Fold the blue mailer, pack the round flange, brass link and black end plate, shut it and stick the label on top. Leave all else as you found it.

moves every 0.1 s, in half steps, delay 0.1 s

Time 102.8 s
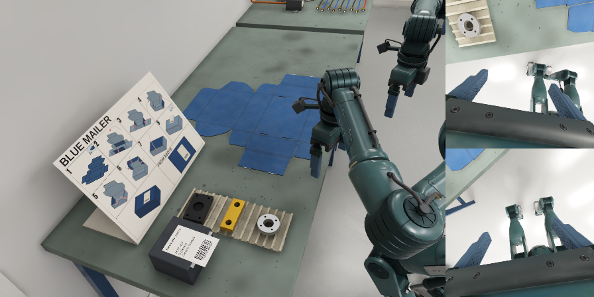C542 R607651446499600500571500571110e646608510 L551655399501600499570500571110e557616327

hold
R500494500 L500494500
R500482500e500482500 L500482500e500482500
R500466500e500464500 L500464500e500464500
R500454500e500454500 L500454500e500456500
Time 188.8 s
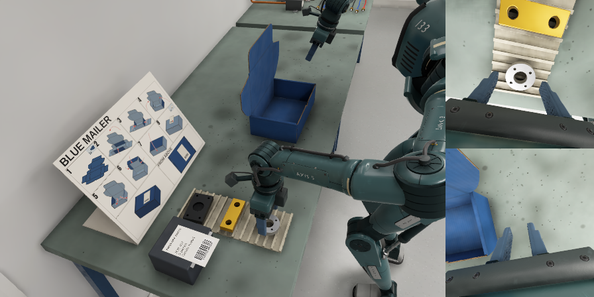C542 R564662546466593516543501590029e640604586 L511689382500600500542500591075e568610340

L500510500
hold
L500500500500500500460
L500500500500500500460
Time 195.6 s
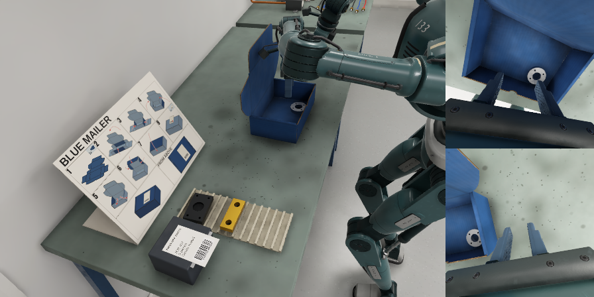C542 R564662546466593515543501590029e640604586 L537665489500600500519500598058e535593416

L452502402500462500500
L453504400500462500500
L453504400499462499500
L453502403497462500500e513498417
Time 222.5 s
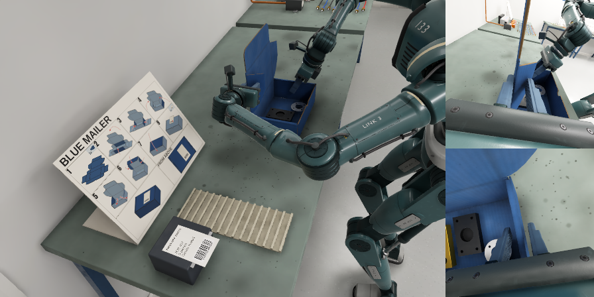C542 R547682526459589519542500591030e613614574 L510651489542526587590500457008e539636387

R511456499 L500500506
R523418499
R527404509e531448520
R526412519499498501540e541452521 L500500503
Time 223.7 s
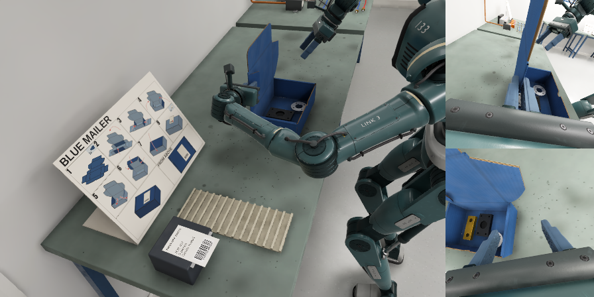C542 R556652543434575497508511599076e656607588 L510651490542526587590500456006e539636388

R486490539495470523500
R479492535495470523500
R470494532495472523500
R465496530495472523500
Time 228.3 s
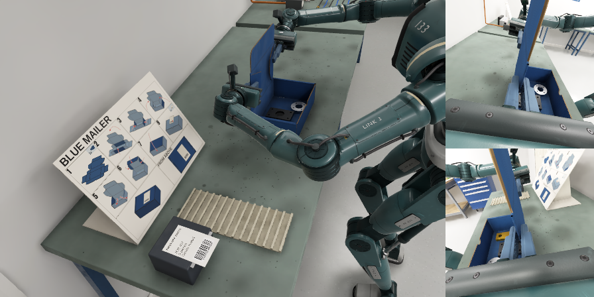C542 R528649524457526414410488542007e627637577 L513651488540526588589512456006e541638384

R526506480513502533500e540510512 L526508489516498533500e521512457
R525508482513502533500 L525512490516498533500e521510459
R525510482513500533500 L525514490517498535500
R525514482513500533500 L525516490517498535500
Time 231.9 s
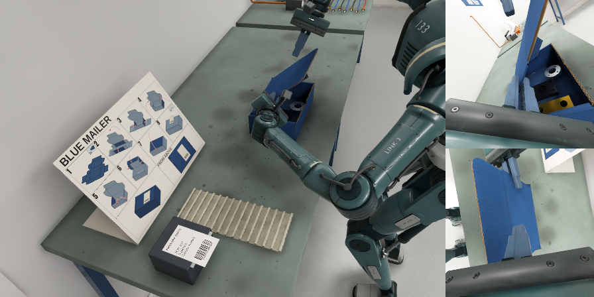C542 R544635501459588478412468536000e609606572 L527659482524518595560575471006e554647367

R501488452519516474500
R504494455517516475500
R520516464511510485500
R536540473e491504489
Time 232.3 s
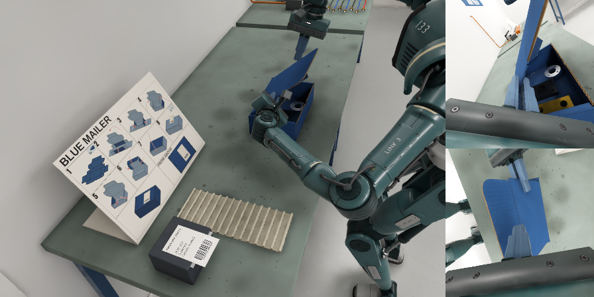C542 R546635491473596493412478542000e597599559 L527659482524518595560575471006e554647367

R536556481e502520507
R526564489e500532506
R508574497e500536506
R489578506
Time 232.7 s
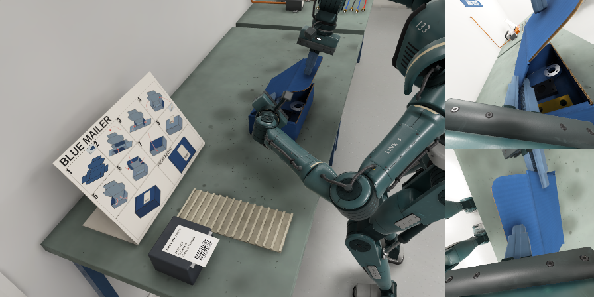C542 R551648488472596493412478542000e597604560 L527660482523519595559575471006e554648367

R471570514503498506500
R464560516506498511500 L501500499501502499500
R481552509505500513500 L508510497508502510500
R503550500505500510500 L514520494514502523500
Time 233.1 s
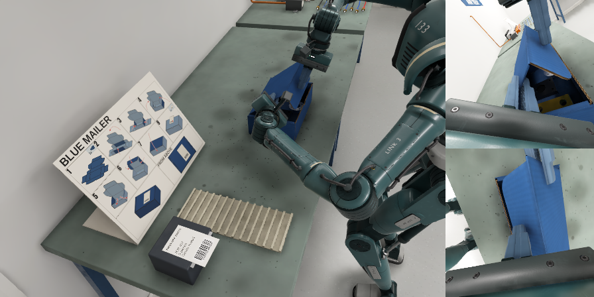C542 R546660490466594496414471541000e597610560 L527661482522517596556579473006e555649366

R508544497503500508500 L515526492514502529500
R508536497503500508500 L514528494514502529500
R506526497503500508500 L512532492514502529500e538546505
R504516498503500508500 L511532494514502529500e542550511
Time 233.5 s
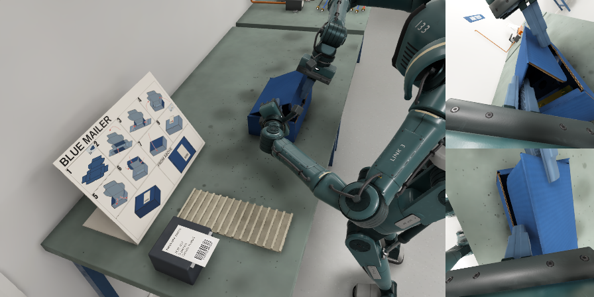C542 R549668489461592498415465540000e597614560 L529666481519511598535592483006e562657366

R500504500502500507500 L510526495508502518500e527534509
R496498502 Le510512504
L504510498500502500500
hold
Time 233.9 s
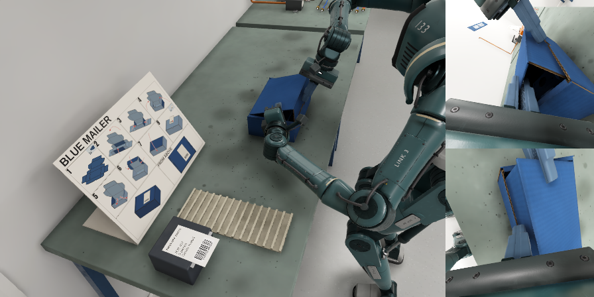C542 R550669489459591499416463540000e597615560 L530668480518509598527595487006e566661367

hold
R501456499501498501500
R503420497500498500500
R479432508500496497500
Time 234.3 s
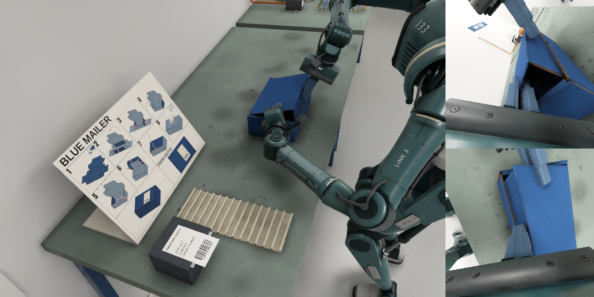C542 R550661488459591499416463540000e597610560 L530668480518509598527595487006e566661367

R449468521500496497500 L501504499500502497514
R444506522e500502500 L499498499
R460530517499498499500e500512500 L497492500
R478526509 L497490500
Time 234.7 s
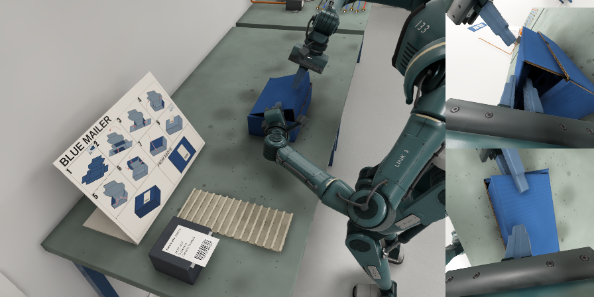C542 R540660492461592497414465538000e597610560 L530668480519509598527595486020e566661367

L498496496
L500494467e518502481
L501490436e537504466
L502490421e545504463
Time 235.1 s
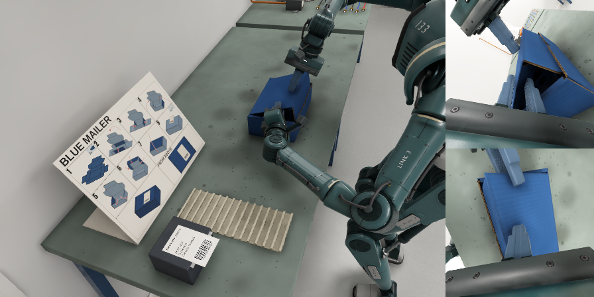C542 R539660493461592497414465538000e597610560 L530666471519509598528595486020e569661363

L502492426e544504470
L502496456e526504483
Le510502495
L500500500
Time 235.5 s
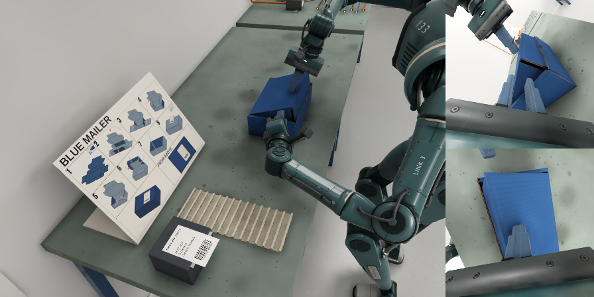C542 R539661493461592497414465538000e597610561 L530665463519508598528595486020e575661358

hold
hold
R503520497 L487494499490490493516
R505540494 L477488498480480487500
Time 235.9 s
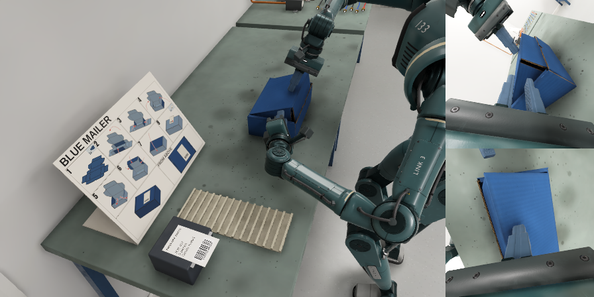C542 R540662493461592497414465538000e597611560 L529664463516511598530594484026e575660357

R505544494 L473486497475476486500
R505538494 L470486497475476486500
R504534496 L460484502475476483500
R503532497 L452484505475476483500
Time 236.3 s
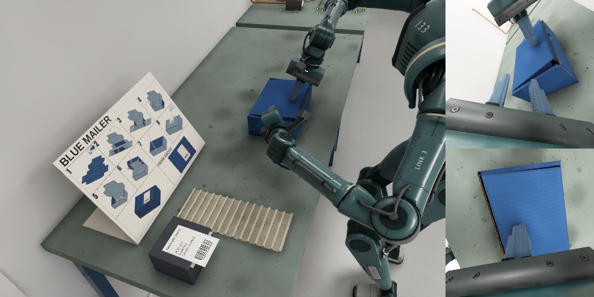C542 R541671492461592497414465538000e597616560 L522661463501529596544586474036e569648352

R501520499 L451484506477476484500
R500500500499500499500 L453484503477476484500
R499460507495500490500 L459486500477476484500
R497424519491500483500 L464488497475476486500
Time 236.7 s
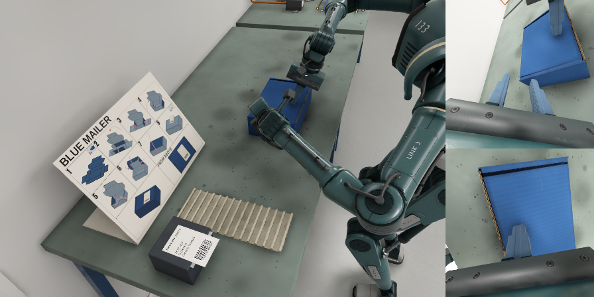C542 R541670492464593496413468538000e598616560 L512658464489547588559574468036e560640354

R492428550489500479500 L470488494475476486500
R491454581489500479500 L475488488477476484500
R490470600489500479500 L480490471475478483500
R489476604489500479500e537490537 L485490448477480484500
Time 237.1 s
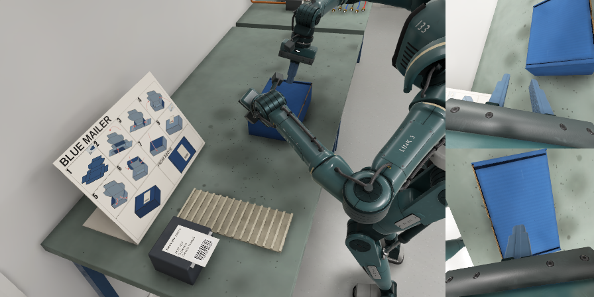C542 R539658508478597487410485540000e604611568 L506656460481564574572560466036e555635356

R488476605491500481500e530488527 L489492420481486488500
R489476598492500482500 L494496400487494491500
R494486560494500489500 L497500391487496491500
R498496520498500496500 L495502393488496492500
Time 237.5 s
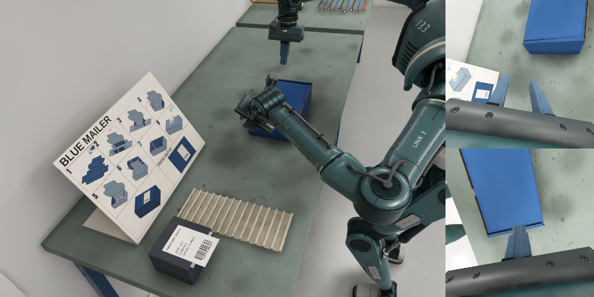C542 R537653527490597480409499540000e609610572 L504655440481574564579550465036e562626347

L488502394488496492500
L478504393487496491500
L474504395487496491500
L474504395488496495500
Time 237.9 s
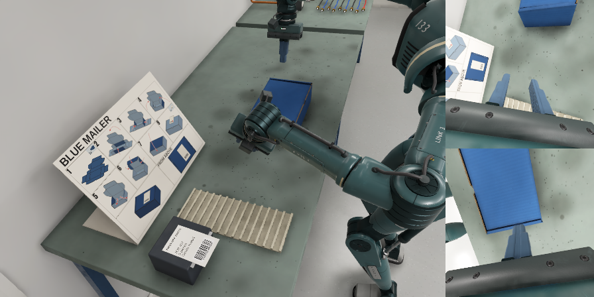C542 R537653527491598480409500540000e609610572 L500655416484581556583542464036e568617340

L474506395492496503500
L476508396495496512500
L474510398498496520500
L474512398501494525500e544446481
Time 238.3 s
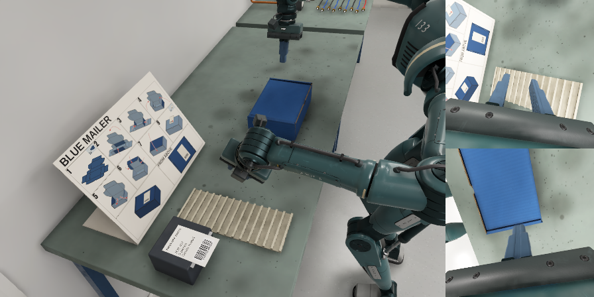C542 R537653527491598480408499540000e609610572 L494657394476581553581547465036e576607336

L474512395503494527500
L473510394503496527500
L473512394501496525500
L474512395501496525500
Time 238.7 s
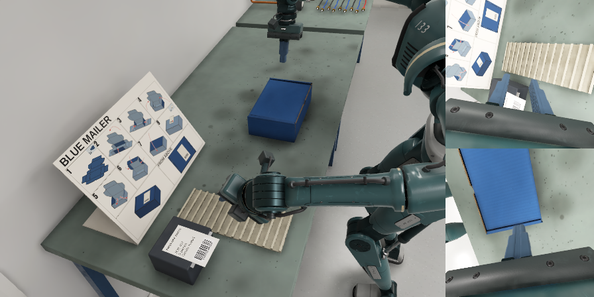C542 R537653527491598480409499540000e609610572 L488660370458574553572563469036e583601333

L476512396501494525500
L476512405501494525500
L485508443501498517500
L495502482
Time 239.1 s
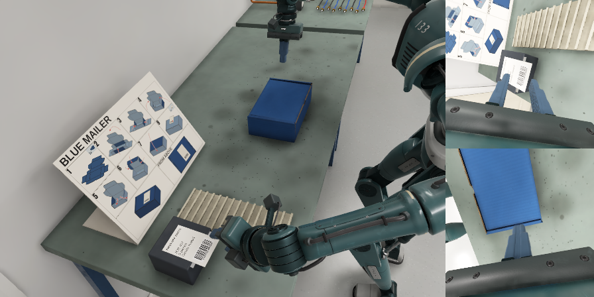C542 R537653527491598480409499540000e609610572 L483662351445564553561575473036e584603333

L500500500
hold
hold
hold
L489528512
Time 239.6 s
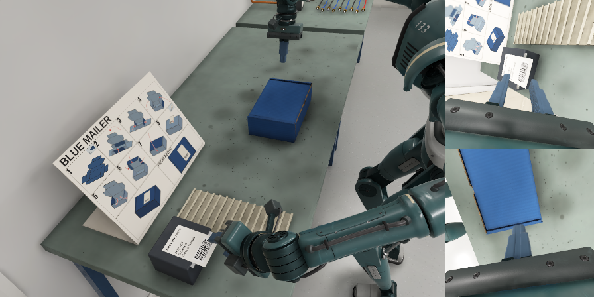C542 R537653527491598480409499540000e609610572 L483662351445564553561575473036e584603333

L478556521500502500500
L473560521
L474548517
L477538514
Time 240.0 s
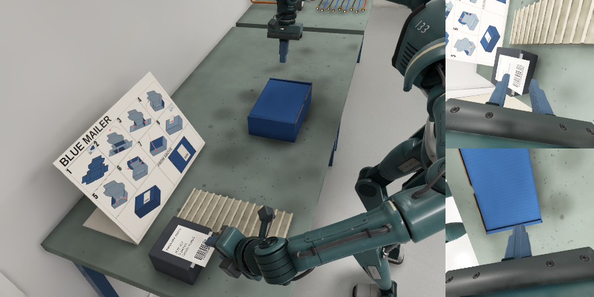C542 R537653527491598481409499540000e609610572 L478672355445564554560575472036e577610335

L478530512
L486518506
hold
L500500500
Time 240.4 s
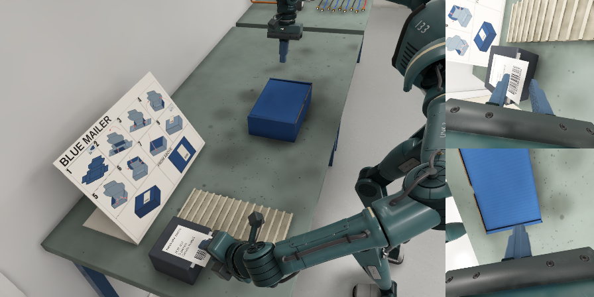C542 R537653527491598480409499540000e609610572 L474677357445564553560575472036e574614337

L500500500500500500464
hold
hold
hold
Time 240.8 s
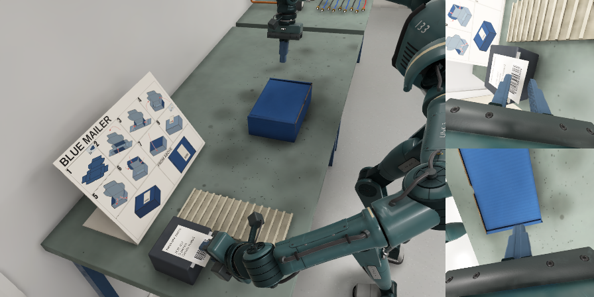C542 R537653527491598480409499540000e609610572 L474677357445564553560575472022e574614337

hold
hold
hold
hold
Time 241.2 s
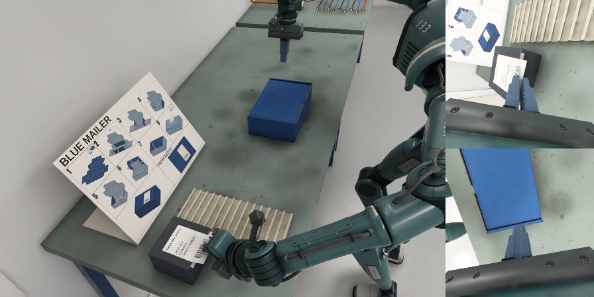C542 R538653527490598480409499540000e609610572 L475675357444563554559576472004e574613337

L500518500498500493500
L503504500
L504488498
L508478497
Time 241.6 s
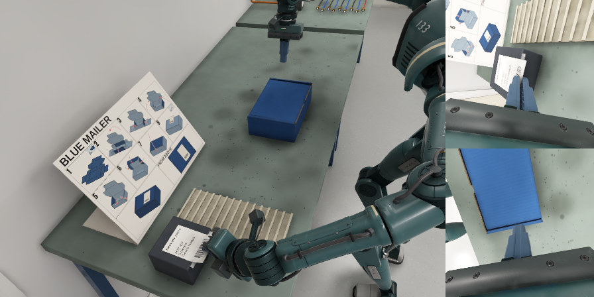C542 R537653527491598480409499540000e609610572 L474673357444563554558576473001e575612336

L514462497
L511428499498500496500
R500500500 L508412512498500493500
L514420538497500492500
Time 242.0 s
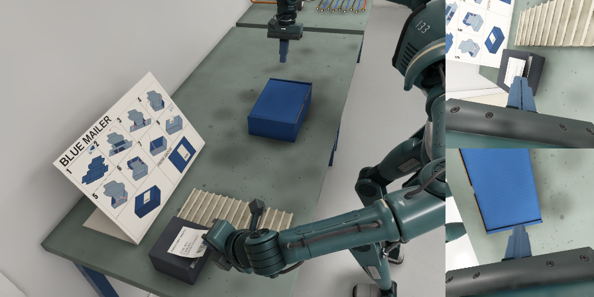C542 R537653527491598480408499540000e609610572 L476662357446565553561574472000e579607334

L524440565495500493500
L531464585497500494500
L535484595498498493500e520490493
L537494599498498493500e511494497
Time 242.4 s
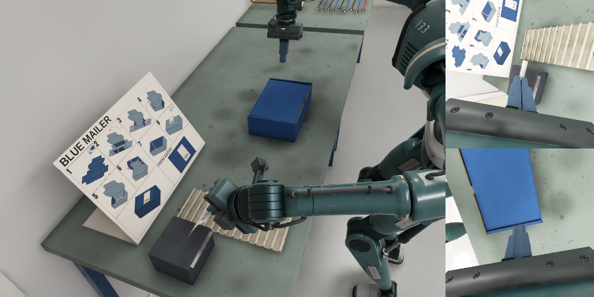C542 R537653527491598480409499540000e609610572 L483650375450570550566569470000e584603333

L536494600500500494500
L538496600500500494500
L538494600500500494500
L538494600498500493500
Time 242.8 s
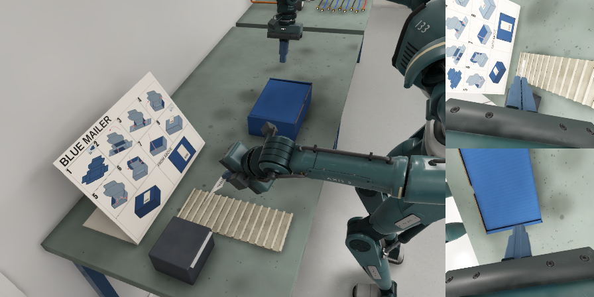C542 R537653527491598481409499540000e609610572 L492649397452573549569566469000e583602333

L536494600498498493500
L537494599
L537494599498500496500
L533494600498500493500
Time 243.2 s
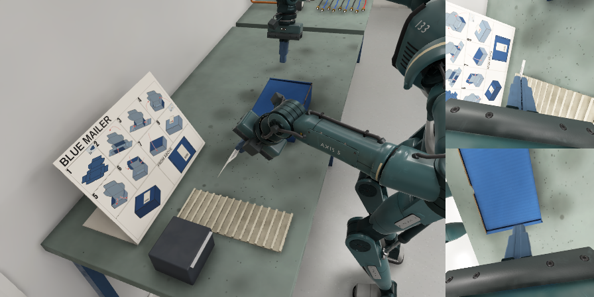C542 R537653527491598481409499540000e609610572 L499648416454575548571563469000e575609336

L529496602498498493500
L522496604500498494500
L517496605498498496500
L519498604
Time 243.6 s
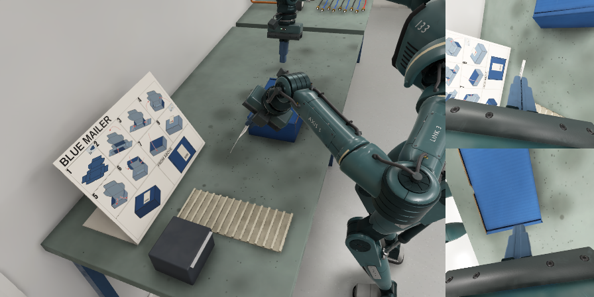C542 R537653527491598481409499540000e609610572 L505647439457578546574560468000e558624350

L520500605
L520502605502500504500
L519502604505500510500e453524581
L523504602506500511500
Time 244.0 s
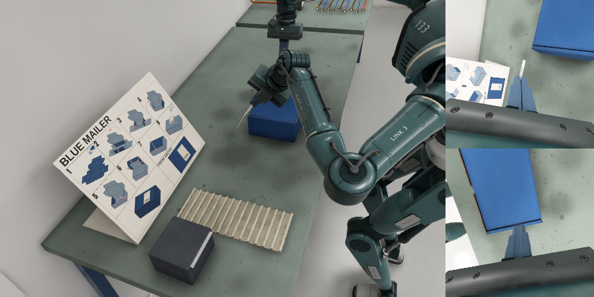C542 R537653527491598481409499540000e609610572 L510647462456577546573561468000e545631369

L530504601506500511500
L541506597506500514500
L549506594506500514500
L558506588506500511500
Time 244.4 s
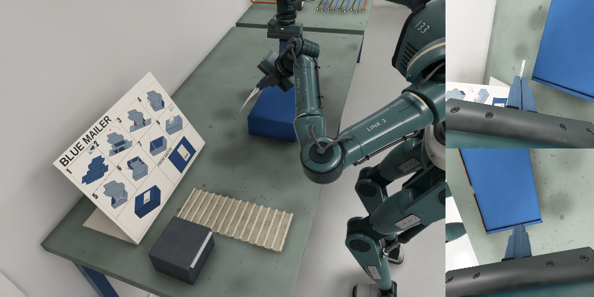C542 R537653527491598481409499540000e609610572 L519648486448569550566570472000e539637389

L566506582505500510500
L575506575503502511500
L575504563503502511500
L547502538505500507500
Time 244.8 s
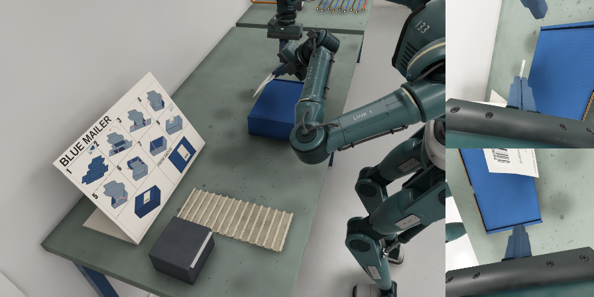C542 R537653527491598481409499540000e609610572 L533649501443564552560575473000e539641409

hold
hold
L499500499
R497502494500500500520 L503504500
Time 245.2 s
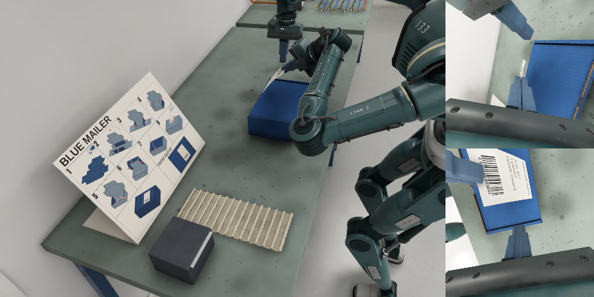C542 R537653527491598481408499540000e609610572 L537649504442562553559577475000e539641411

R483508468 L510520495
R469514436 L518538492
R463516422e448500453 L521546489
R464520427e451498453 L522548491
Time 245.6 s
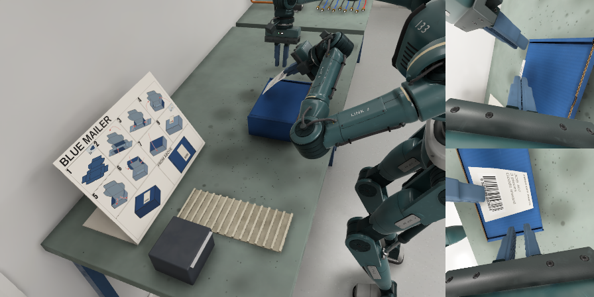C542 R533655518491598480408500540020e601611564 L539655503442562553559577475000e541645409

R472530445 L522546491
R484542464 L521546492
R495554482 L520548493
R500560494 L517546494497500500513
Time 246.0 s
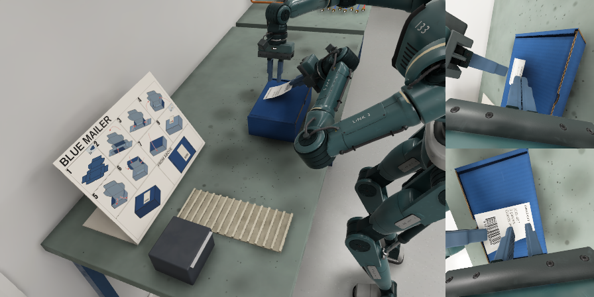C542 R527663507491598481409500540020e596614558 L544665501442562553559577475000e544651406

R501558499 L510528495
R501550499 L504510498500500500500
R500530500
L504498498
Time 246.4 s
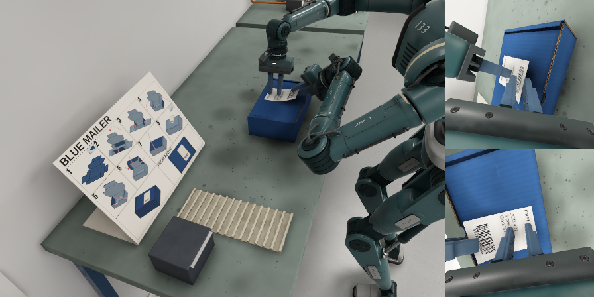C542 R527673507490598480409499541020e596619558 L546670500442562553559577474013e545653406

L515496487
R503514500 L527492473501502499540
R506496500 L504488457508512497540
R511476497 L469486448517522494540e499462371
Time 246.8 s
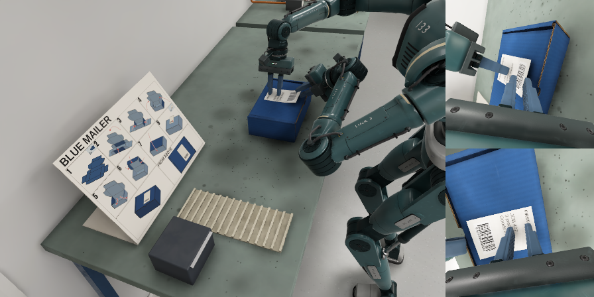C542 R528673507490598481409499540020e596619558 L550668496444562555559577474018e545653399

R529470486 L455484443519526491540
R551482479 L454482441519526491538
R557502479e519496523 L449484443518526492500
R547514481e515502516 L444484443517524491500
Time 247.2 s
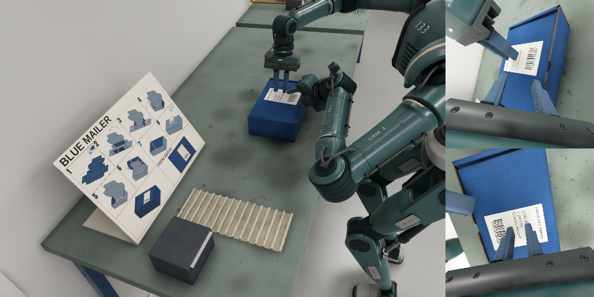C542 R536669503490598481409499540020e600617562 L540665483459556572559576474054e549639367

R526524489e507510507 L444484449515520489500
R508532497e503516500 L448486456514518491500
R501528499e500514497 L453488460511516491500
R501518499e501504501 L459490465510512492500
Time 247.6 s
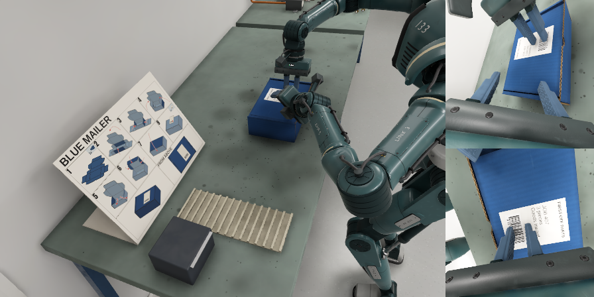C542 R540673502490598481409499541020e601619563 L528662472475551583561574473069e555624353

Re500506500 L465492473508510494500e508466483
L468494476507510493500e507480490
L466494475505508494500e511498488
L463494469507510493500e514518491
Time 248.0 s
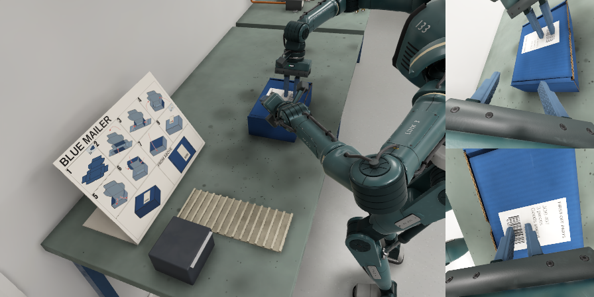C542 R540673501490598481409498541020e601618564 L520660466483547587563573473069e557620349

L455492464509514490500e513532495
L453490462511516491500
L471492476508510497500
L490496493504504498500
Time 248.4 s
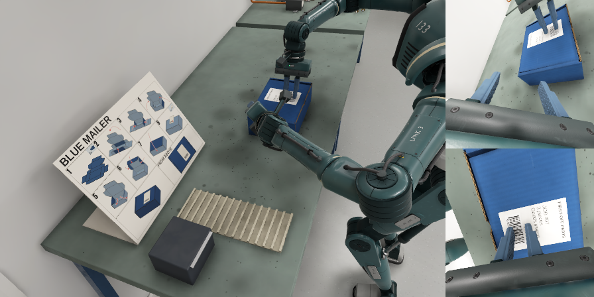C542 R540673501490598481409498541020e601618564 L511658458494541591565571472069e559625349

hold
hold
hold
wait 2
L496502502
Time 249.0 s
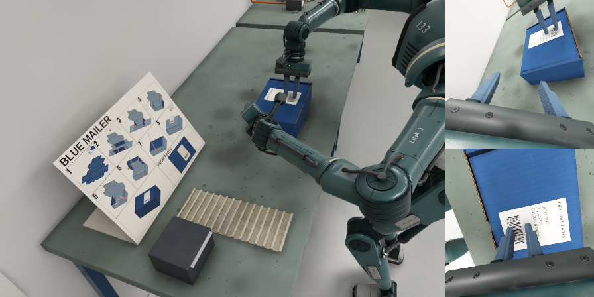C542 R540673501489598481409498541020e601618564 L511658458495540591565571472069e559625349

hold
L499502501
hold
hold
R500474500500498497540
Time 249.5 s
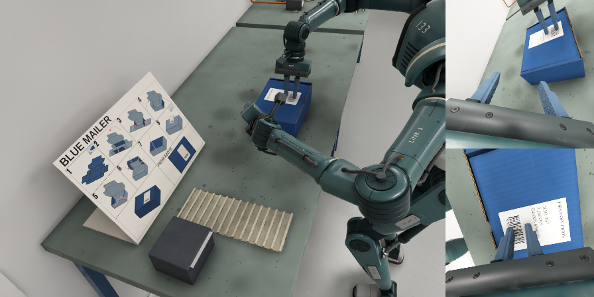C542 R540673501489598481409498541020e601618564 L511658458495540591565571472069e559626349

R502434507500498497540
R507416525497500500540
R516430547499500499534
R523444570
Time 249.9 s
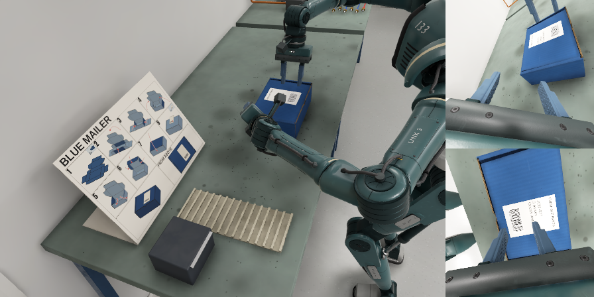C542 R543659507491598481408499540054e604612567 L511658458495540591565571472069e559626349

R528454582500500500500e556474546
R531458585
R531458585
R529458586
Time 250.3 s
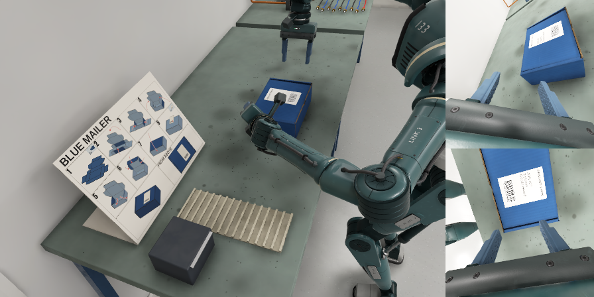C542 R549649525490598480408499540070e617608577 L511658458495540591565571472069e559625349

R528460582
R519478550
hold
R499500499
